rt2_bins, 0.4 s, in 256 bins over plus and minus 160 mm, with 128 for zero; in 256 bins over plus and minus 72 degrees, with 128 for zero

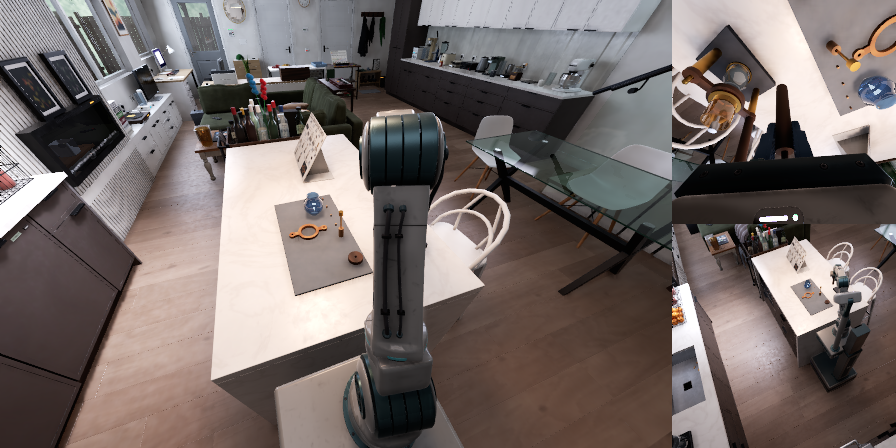R 610 -254 259, 38 -21 -90, 48 88 0, 21. Base. Head -19 42. Camera 2 123 713, 70 -24 -67, -32 -95 0

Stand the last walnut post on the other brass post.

0 85 80 164 128 127 114 254 128 128 128 128 128
